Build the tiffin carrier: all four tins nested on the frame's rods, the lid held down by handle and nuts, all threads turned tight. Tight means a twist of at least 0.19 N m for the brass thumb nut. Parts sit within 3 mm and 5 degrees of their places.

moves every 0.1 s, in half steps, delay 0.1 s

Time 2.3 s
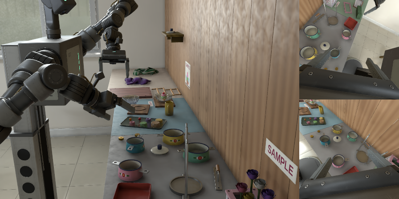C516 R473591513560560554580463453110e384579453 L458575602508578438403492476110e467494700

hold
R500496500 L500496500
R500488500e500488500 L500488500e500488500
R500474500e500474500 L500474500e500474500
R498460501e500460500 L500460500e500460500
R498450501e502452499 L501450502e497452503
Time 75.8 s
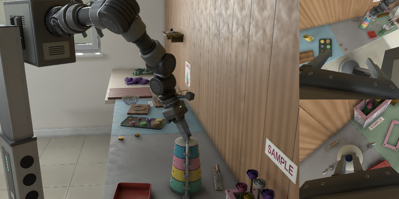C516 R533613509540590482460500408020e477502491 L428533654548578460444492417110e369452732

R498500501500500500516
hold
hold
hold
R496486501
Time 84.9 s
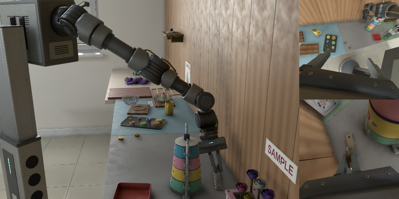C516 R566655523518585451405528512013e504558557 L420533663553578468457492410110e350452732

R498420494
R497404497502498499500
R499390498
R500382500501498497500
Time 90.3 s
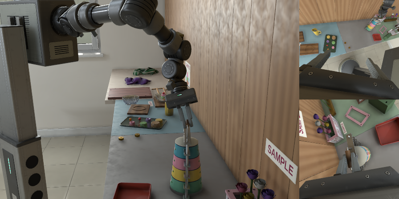C516 R533602507520585451404528508014e491499509 L420533663553578468457492410110e350452732

hold
hold
hold
R498488505500498500500
R493466515
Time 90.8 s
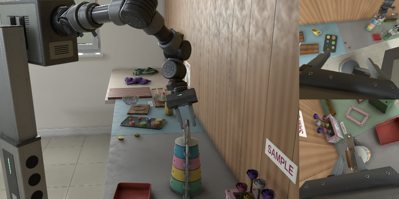C516 R533602507520585451404528508034e491499509 L420533663553578468457492410110e350452732

R487450528500494500500
R482450543503490501500
R478466555503482503500e500474506
R474498567506472504500e510482515
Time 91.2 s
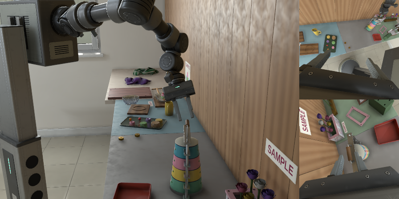C516 R530593514523586453404527504034e489494508 L420533663553578468457492410110e350452732

R471526577507464506508
R472538579508462505500
R472540579508462505500
R471540577508460505500
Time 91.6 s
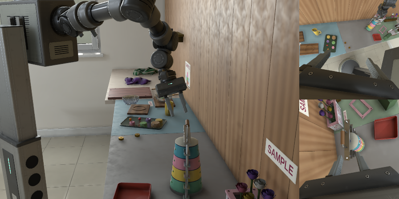C516 R525597529530588463405524482042e492496510 L420533663553578468457492410110e350452732

R469538578507458508500
R469536578507458508500
R468538580505460509500
R468538580505460509500
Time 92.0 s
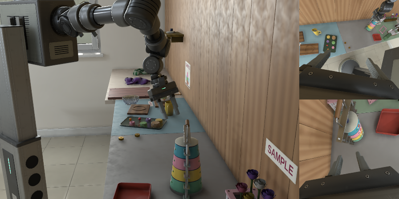C516 R519605544534591477412521457042e495504513 L420533663553578468457492410110e350452732

R468538580506460511500
R469538576506460511500
R467538577504460509500
R465536577504458509500
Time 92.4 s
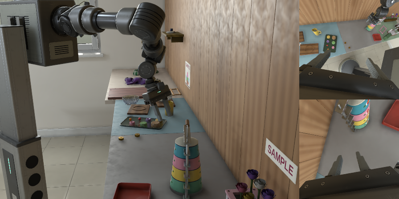C516 R513613559532594489426518435042e499514517 L420533663553578468457492410110e350452732

R466536579502458510500
R467538577502460510500
R467538577502460510500
R467536577502460510500
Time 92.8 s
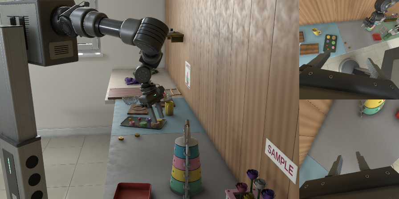C516 R506620575527596498446514417042e502526523 L420533663553578468457492410110e350452732

R467536577500460511500
R465538577499460509500
R464538575497460510500
R464538575497458510500
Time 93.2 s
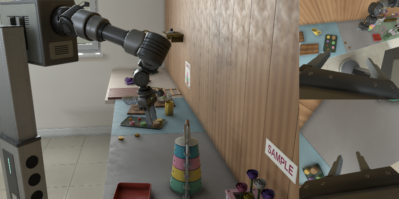C516 R500628590520598505470511405042e504540533 L420533663553578468457492410110e350452732

R466536575497460510500e508554566
R465536573495460510500e507550570
R465536573495460508500e511542579
R465536573495460508500e513532585
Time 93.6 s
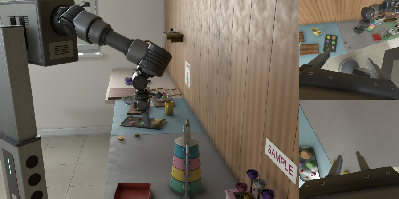C516 R493635604512599506496507400042e505550547 L420533663553578468457492410110e350452732

R465536573495460508500e510526590
R465536573493460509500e509522593
R467536570494460507500e504520595
R468534568494462507500
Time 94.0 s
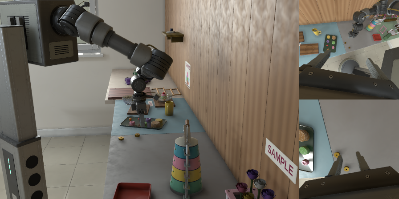C516 R486642619505600504523503403042e507555565 L420533663553578468457492410110e350452732

R472530562493466505500
R473526553493470505500e493512577
R482518537495478504500e498500558
R491508521e501496532
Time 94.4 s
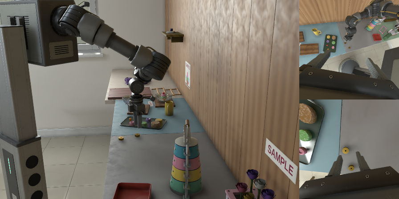C516 R481648630501600500545500411042e506557580 L420533663553578468457492410110e350452732

R498502505500496500500
hold
hold
hold
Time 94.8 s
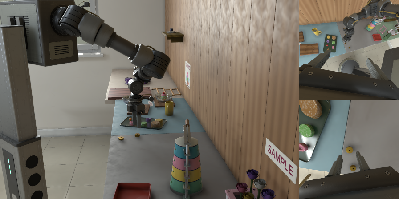C516 R480649631500600500548500412042e506557581 L420533663553578468457492410110e350452732

hold
R501514502
R500530500
R500538500
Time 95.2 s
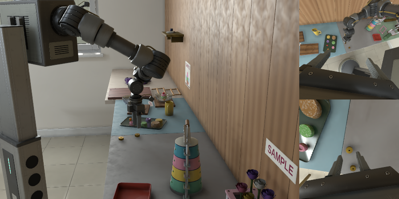C516 R480650632500600500548500412042e505559581 L420533663553578468457492410110e350452732

R502536499
R500536500
R500536500
R500534500
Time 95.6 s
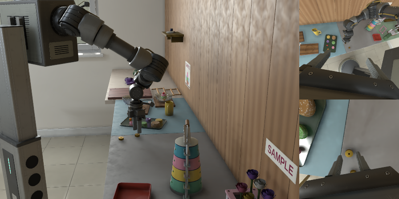C516 R480658631500600500548500412042e503562581 L420533663553578468457492410110e350452732

R500528500
R499518498
hold
hold
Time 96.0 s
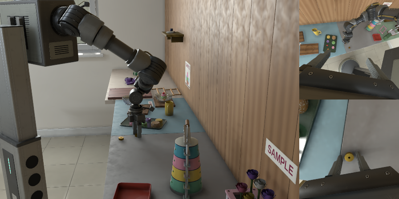C516 R480663631500600500548500412042e502564581 L420533663553578468457492410110e350452732

R500500500500500500460
R501500502500500500460
R501500502500500500460
R498500501500500500468
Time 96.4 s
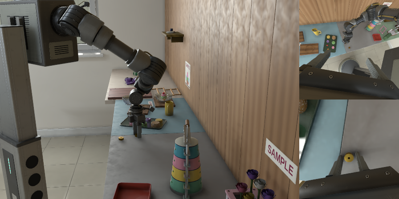C516 R480663631500600500548500412027e502564581 L420533663553578468457492410110e350452732

hold
hold
R500498500
hold
hold
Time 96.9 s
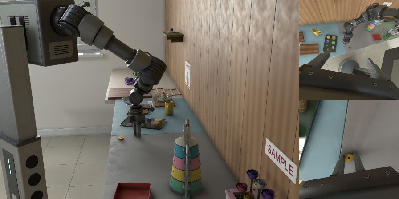C516 R480663631500600500548500412026e502564581 L420533663553578468457492410110e350452732

R500500500
hold
R500500500
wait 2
R499476498
R504450492500496500500
R515434471500488500500
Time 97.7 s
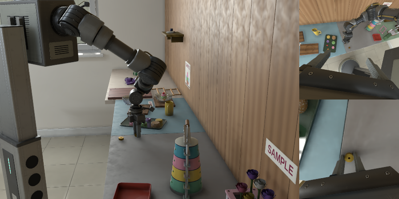C516 R480660631500600500548500412026e503562580 L420533663553578468457492410110e350452732

R524434444500480500500
R531438422500474500500
R535442412500470500500
R538444407498468501500
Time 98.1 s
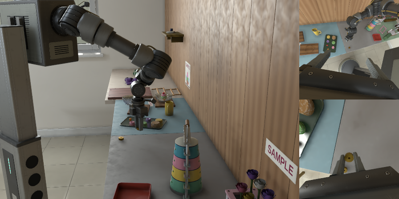C516 R485647620501600501560500420026e509552566 L420533663553578468457492410110e350452732

R539444406498468501500
R540442408498468501500
R538444409500466500500
R538442407500466500500
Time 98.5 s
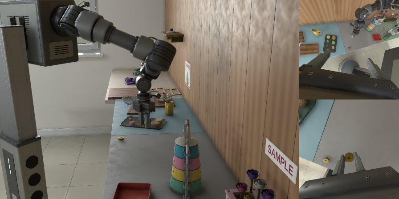C516 R493636602500600500576500435026e510539547 L420533663553578468457492410110e350452732

R538444407500466500500
R539442406500466500500
R538444409500468500500
R538444409498468501500
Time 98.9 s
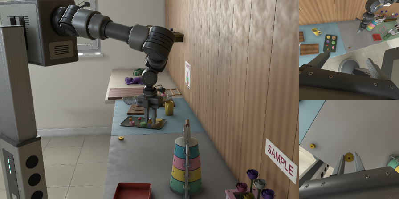C516 R501625583501600500589500454026e505524528 L420533663553578468457492410110e350452732

R538442407498466501500
R538442409500466500500
R538444409500466500500
R539444406500466500500
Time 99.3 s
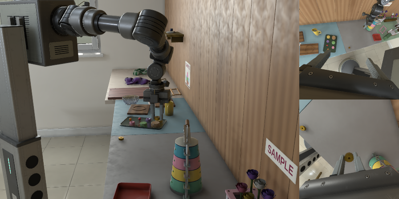C516 R508614565500600500597500476026e496510513 L420533663553578468457492410110e350452732

R539442406500466500500e445444446
R542444407500466500500e445456450
R547450410500466500500
R556462411498466501500
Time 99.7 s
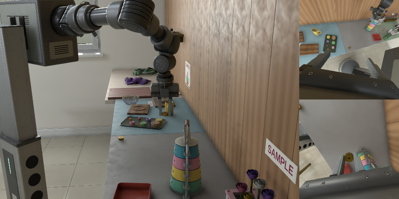C516 R516603547500600501600500499026e486500504 L420533663553578468457492410110e350452732

R565476418498468501500
R568490432500470500500
R562500444500474500500
R544516462499482498500
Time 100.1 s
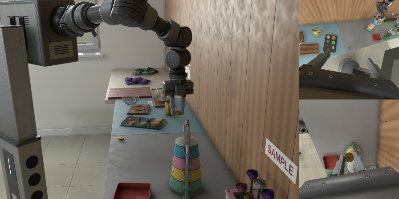C516 R529599532500600501598500519026e485498503 L420533663553578468457492410110e350452732

R526526479499490498500
R510522492
hold
hold
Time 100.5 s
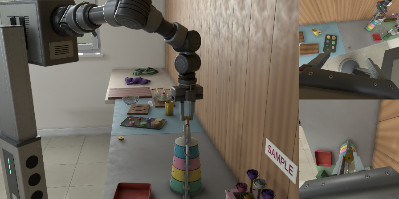C516 R534603528500600500597500526026e487500505 L420533663553578468457492410110e350452732

R498498501
hold
R500502500
R500506500
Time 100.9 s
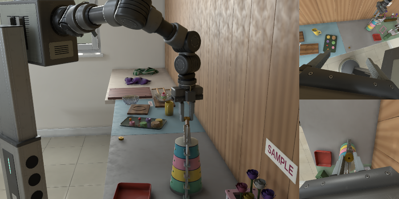C516 R534603528500600500597500526026e487500505 L420533663553578468457492410110e350452732

R500508500
R500510500
R500510500
R500510500
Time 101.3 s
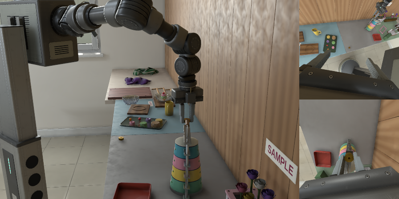C516 R534605528500600500597500526026e488501505 L420533663553578468457492410110e350452732

R500510500
R500512500
R500510500
hold
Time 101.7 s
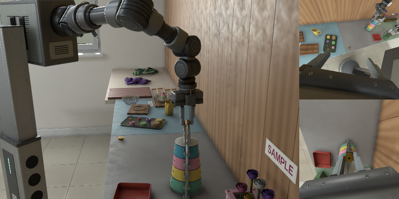C516 R534607528500600500597500526026e488501506 L420533663553578468457492410110e350452732

hold
hold
R500502500500544500500
R500502500500590500500
R500502500500616500500e499514498
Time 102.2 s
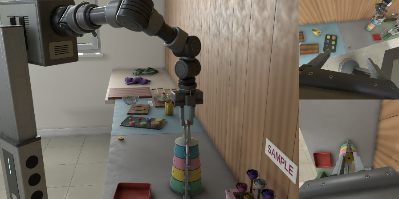C516 R534607528500600500600500508026e488502506 L420533663553578468457492410110e350452732

R500502500500620500500
R500502500500622500500
R500502500500622500500
R500502500500620500500
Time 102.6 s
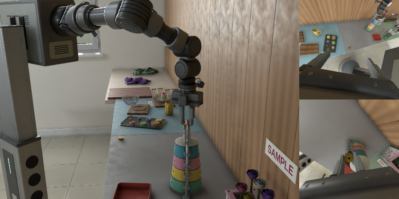C516 R534607528500600500574500433026e488503505 L420533663553578468457492410110e350452732

R498502501500620500500
R498502501500620500500e496510495
R498502501500620500500
R498502501500622500500
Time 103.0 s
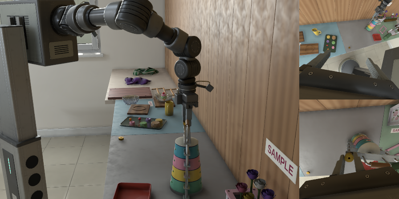C516 R534607528500600500503500400026e487504504 L420533663553578468457492410110e350452732

R498502501500622500500
R498502501500620500500
R498502501500620500500
R498502501500620500500e499510498
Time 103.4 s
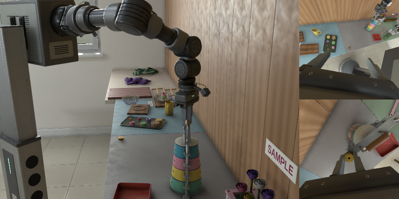C516 R534607528500600500430500429026e487505504 L420533663553578468457492410110e350452732

R499502503500622500500
R499502503500622500500
R498502501500620500500
R498502501500620500500e497510497
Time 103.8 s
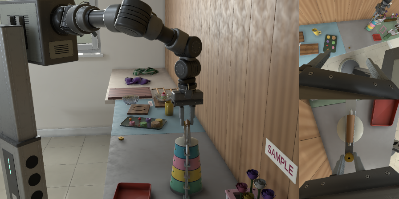C516 R534607528500600500400500503026e487506504 L420533663553578468457492410110e350452732

R498502501500620500500
R500502500500622500500
R500502500500620500500
R500502500500620500500
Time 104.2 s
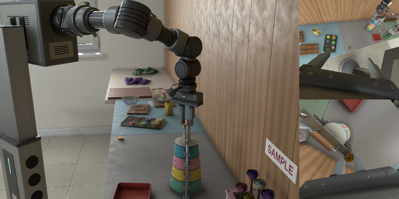C516 R534607528500600500434500575026e486508504 L420533663553578468457492410110e350452732

R501502502500620500500e499510498
R501502502500620500500
R500502500500620500500
R500502500500620500500
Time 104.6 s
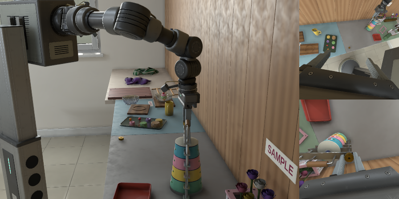C516 R534607528500600500509500600026e486509503 L420533663553578468457492410110e350452732

R500500500500612500500
R500500500500574500500
R500500500500532500510
R500498500500508500509
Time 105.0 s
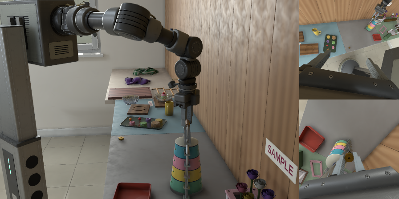C516 R534607528500600500566500575026e486509503 L420533663553578468457492410110e350452732

hold
hold
R498498501
hold
hold
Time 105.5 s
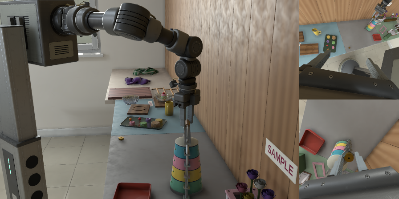C516 R534607528500600500567500575035e486509503 L420533663553578468457492410110e350452732

hold
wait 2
R500500500500456500500e501502502
R500500500500412500500
R500500500500388500500
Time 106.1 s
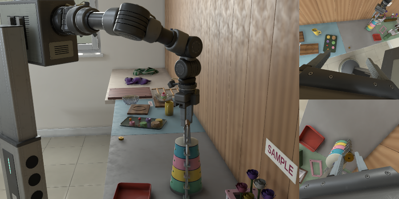C516 R534607528500600500544500590035e486509503 L420533663553578468457492410110e350452732

R500500500500384500500e503498503
R501498502500384500500
R501498502500384500500
R498500501500384500500
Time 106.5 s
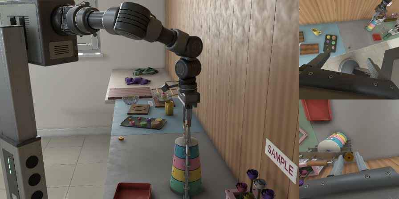C516 R534606528500600500468500595035e486508503 L420533663553578468457492410110e350452732

R497500499500384500500
R500500500500384500500e502498499
R500500500500384500500
R500500500500382500500
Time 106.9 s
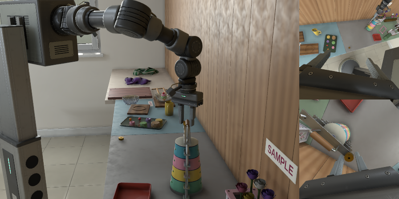C516 R534607528500600500410500544035e487507504 L420533663553578468457492410110e350452732

R500500500500384500500
R500498500500384500500
R498500501500384500500
R498500501500384500500e500498500
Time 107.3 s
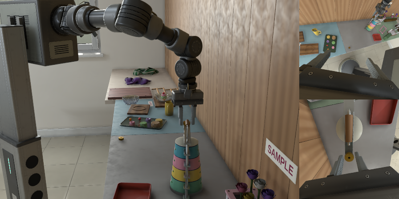C516 R534607528500600500405500467035e487505504 L420533663553578468457492410110e350452732

R500500500500384500500
R500498500502384499500
R499498498500386500500
R500500500500384500500
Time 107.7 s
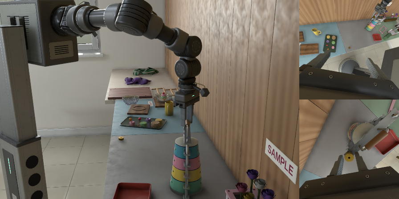C516 R534607528500600500456500410035e487504504 L420533663553578468457492410110e350452732

R501500502500384500500e499496498
R499500503500384500500
R498500501500384500500
R499500498500384500500
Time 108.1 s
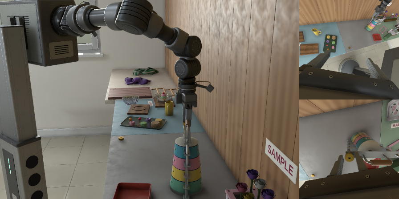C516 R534607528500600500532500405035e488504505 L420533663553578468457492410110e350452732

R500500500500384500500
R500498500500384500500e500498500
R500498500500384500500
R500498500500384500500
